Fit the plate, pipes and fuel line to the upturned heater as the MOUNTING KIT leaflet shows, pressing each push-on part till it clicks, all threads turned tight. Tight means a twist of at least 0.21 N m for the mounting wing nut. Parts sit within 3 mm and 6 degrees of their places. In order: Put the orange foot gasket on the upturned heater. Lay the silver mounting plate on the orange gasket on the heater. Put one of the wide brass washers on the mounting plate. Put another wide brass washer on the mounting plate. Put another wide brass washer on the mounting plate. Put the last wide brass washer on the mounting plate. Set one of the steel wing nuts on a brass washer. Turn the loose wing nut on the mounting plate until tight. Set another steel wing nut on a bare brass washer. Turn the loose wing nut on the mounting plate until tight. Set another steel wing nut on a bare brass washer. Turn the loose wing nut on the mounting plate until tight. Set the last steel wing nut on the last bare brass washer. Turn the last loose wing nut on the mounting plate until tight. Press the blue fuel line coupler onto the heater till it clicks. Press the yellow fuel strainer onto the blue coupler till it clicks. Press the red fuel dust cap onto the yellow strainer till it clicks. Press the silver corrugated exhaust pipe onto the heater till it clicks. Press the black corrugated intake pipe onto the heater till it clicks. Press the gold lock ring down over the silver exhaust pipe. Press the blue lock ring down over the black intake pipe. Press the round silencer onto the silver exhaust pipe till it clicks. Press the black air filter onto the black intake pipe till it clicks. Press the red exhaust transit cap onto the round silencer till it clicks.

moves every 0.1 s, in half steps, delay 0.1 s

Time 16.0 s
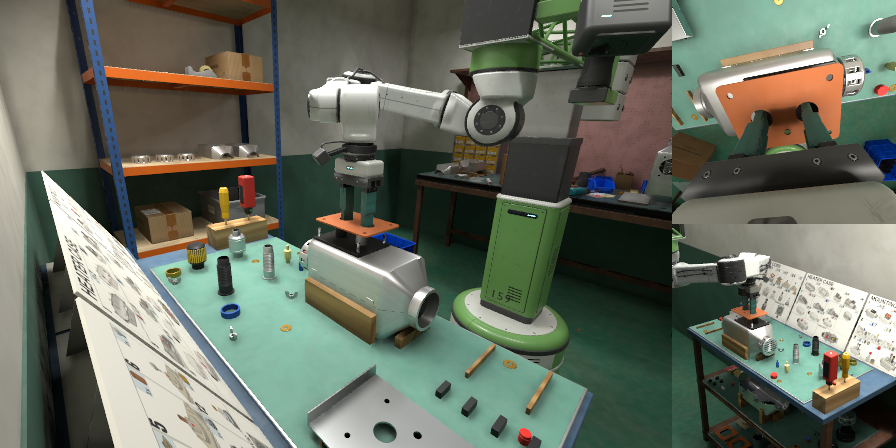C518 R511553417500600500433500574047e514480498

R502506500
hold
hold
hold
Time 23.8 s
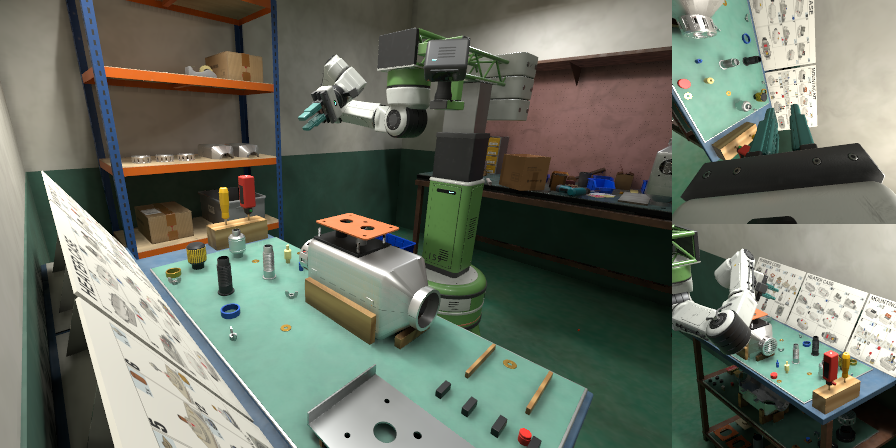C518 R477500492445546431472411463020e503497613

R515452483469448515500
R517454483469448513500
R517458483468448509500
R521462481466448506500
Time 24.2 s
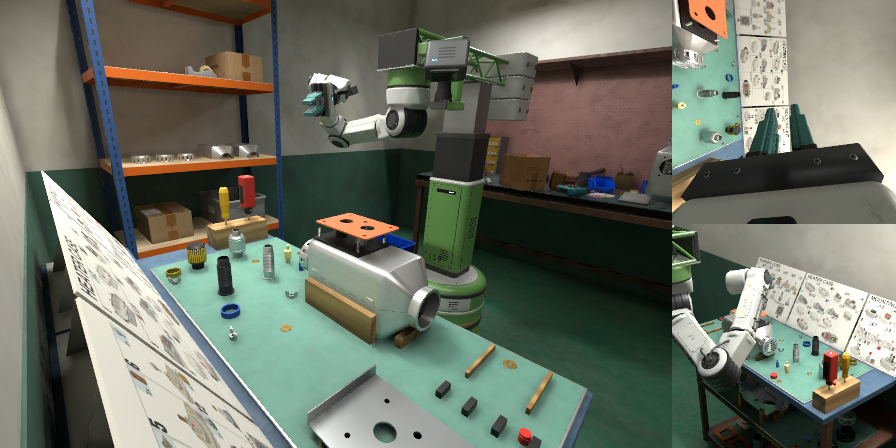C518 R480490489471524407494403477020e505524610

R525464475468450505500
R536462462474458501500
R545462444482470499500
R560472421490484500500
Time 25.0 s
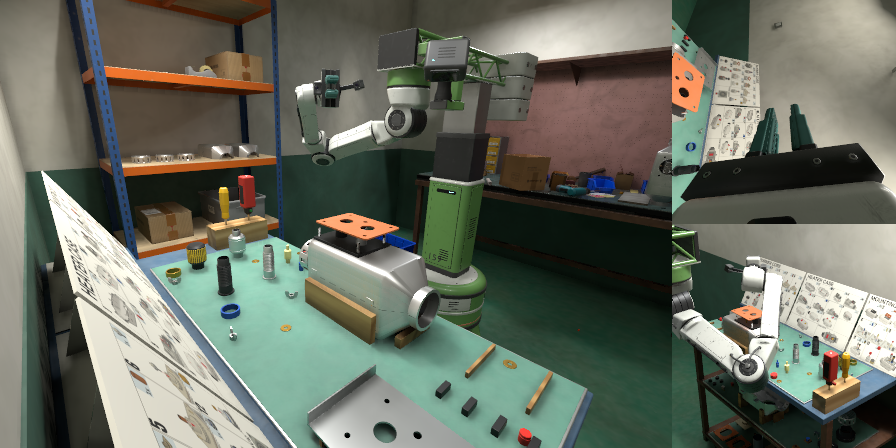C518 R500479461507500400500400500020e482521587

R575516397e427452379
R560546413
R543580436
R524608465
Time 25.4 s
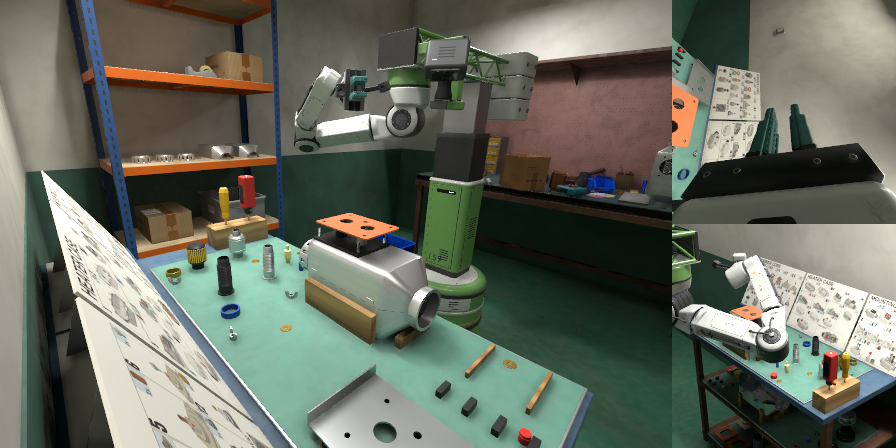C518 R514486442508500400500400500020e472522564

R509624486
R500628498e552586544
R500630500e556572551
R500630502e562570547
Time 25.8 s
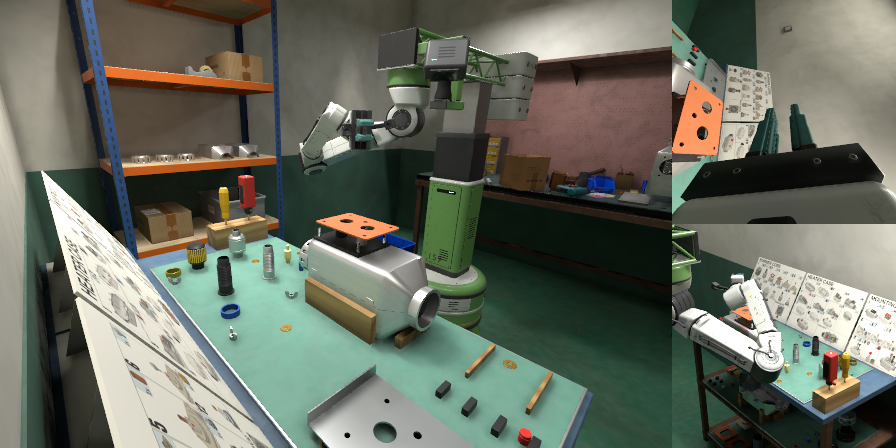C518 R516512438507500400500400500020e482542570

R500630502e564564543
R500628500e553546534
R500622500
R500602500
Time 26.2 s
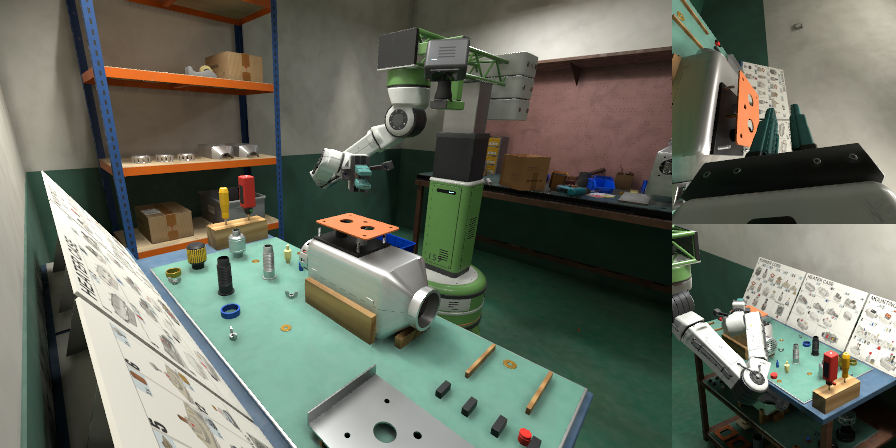C518 R516540439507500400500400500020e494553578

R500576498
R503542486
R503514472
R502500464
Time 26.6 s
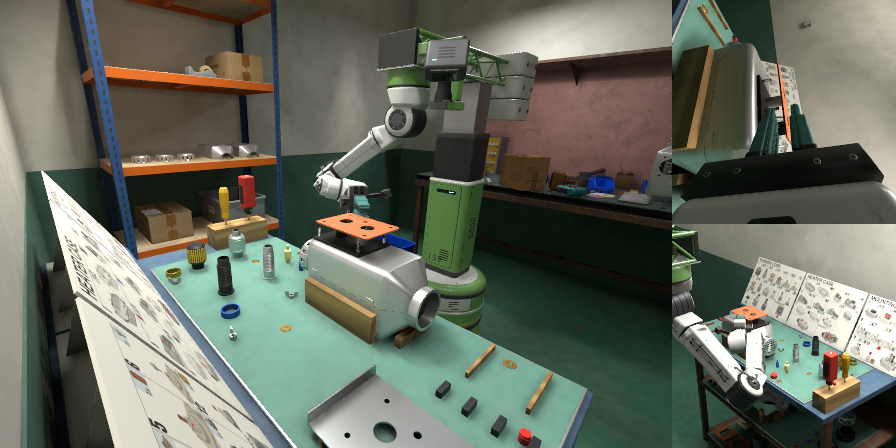C518 R517553437507500400500400500020e495556576

R502498464
R502498466
R503500468
R503500480
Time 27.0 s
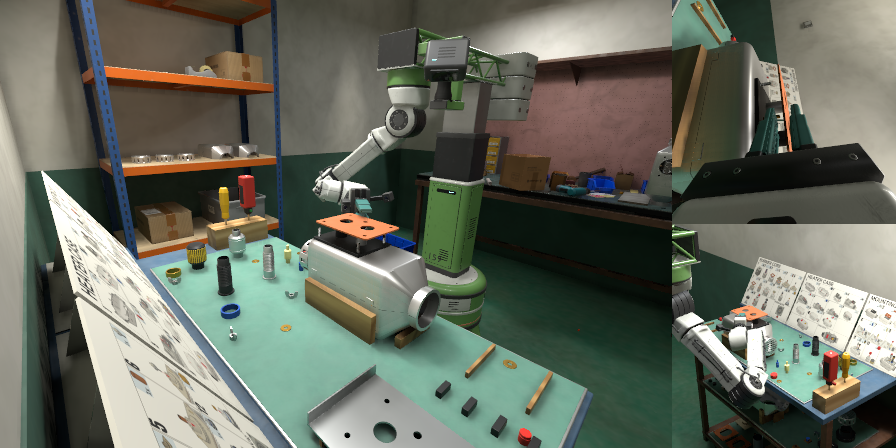C518 R517553429507500400500400500020e495560568

hold
hold
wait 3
R498498502
hold
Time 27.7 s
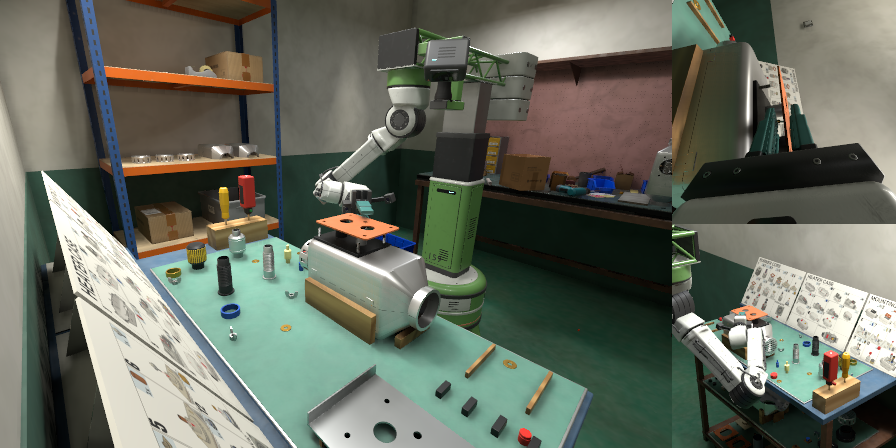C518 R517553427507500400500400500020e495561567

hold
hold
R500500500500500500480
hold
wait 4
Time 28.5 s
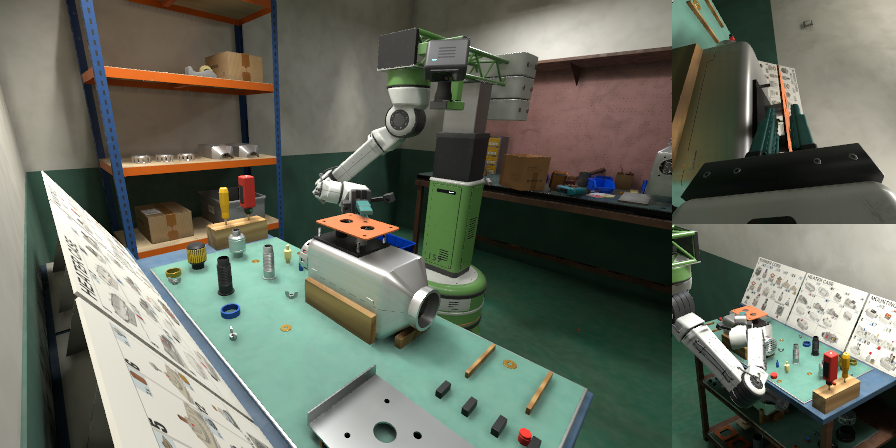C518 R517553428507500400500400500020e495560567

hold
hold
hold
hold
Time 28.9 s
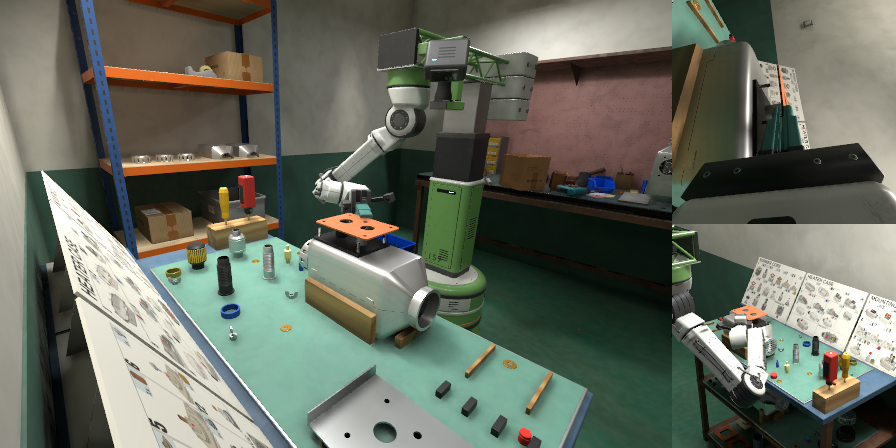C518 R517553428507500400500400500002e495560567

R500498502
R500496502
R496494506
R490494510
R487496513
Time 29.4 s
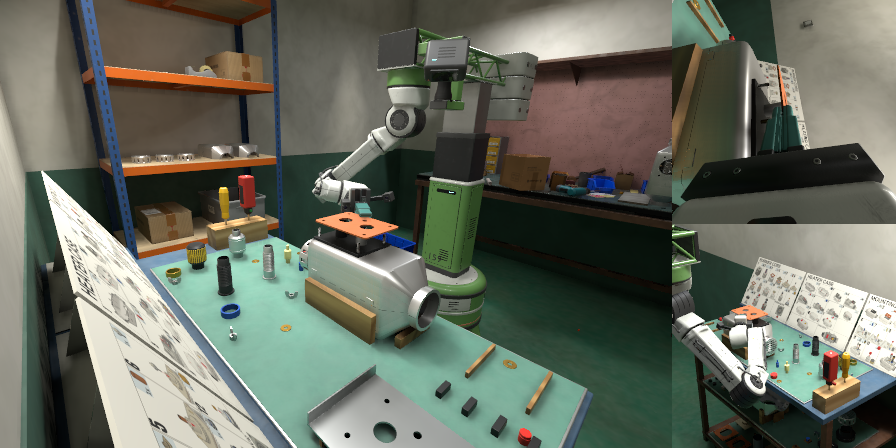C518 R516552429507501400500400499002e494559568

R491498512498500500500
R494498508
hold
hold
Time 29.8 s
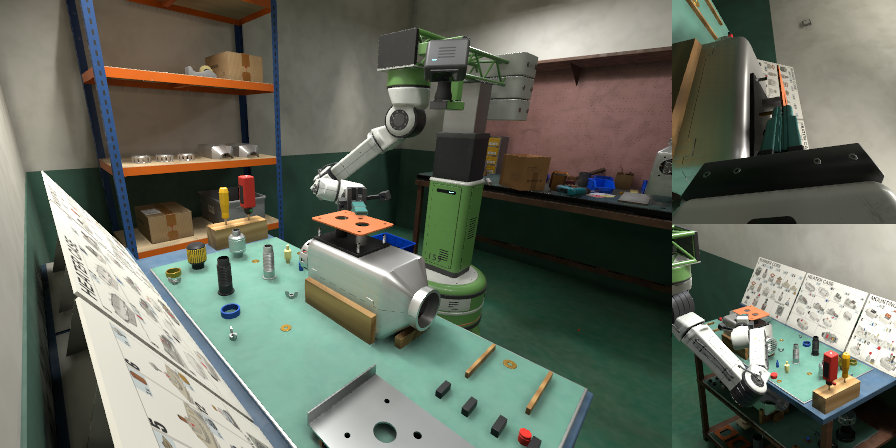C518 R514552430507500400500400500002e493557570

hold
R502502500500502500500
R502506498
R502510498500502500500
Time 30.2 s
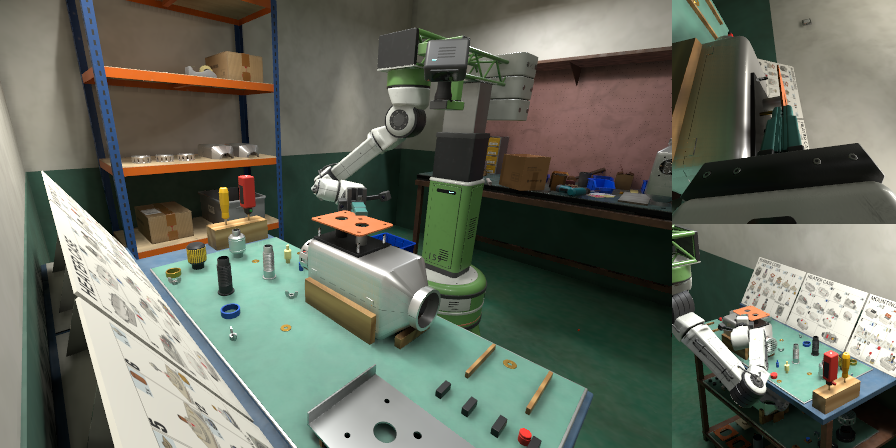C518 R515553430506500400500400500002e494558570

R500514500
R500514502
R500512500
R500510500
